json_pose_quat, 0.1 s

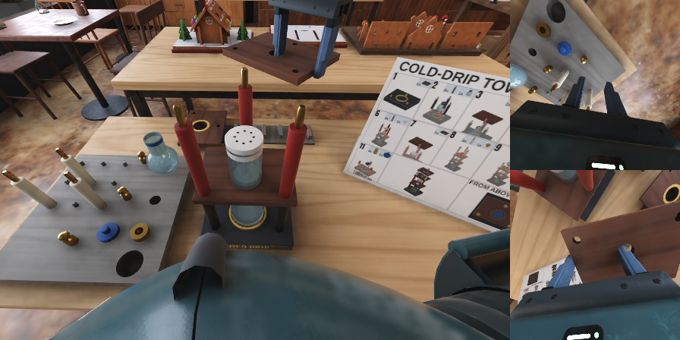R 460 -160 1027, 0 0 -100, 81 58 0, 74. L 330 360 927, 1 1 -100, -33 94 0, 36. Base. Head -11 49. Camera 106 -15 1175, 64 -12 -76, -19 -98 0
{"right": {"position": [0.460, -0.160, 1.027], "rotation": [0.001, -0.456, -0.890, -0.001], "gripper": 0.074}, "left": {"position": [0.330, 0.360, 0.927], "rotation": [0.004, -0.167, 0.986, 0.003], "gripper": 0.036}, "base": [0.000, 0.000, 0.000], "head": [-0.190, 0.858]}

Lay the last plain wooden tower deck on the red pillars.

{"right": {"position": [0.443, -0.150, 1.048], "rotation": [0.002, -0.385, -0.923, -0.001], "gripper": 0.066}, "left": {"position": [0.330, 0.360, 0.926]}}
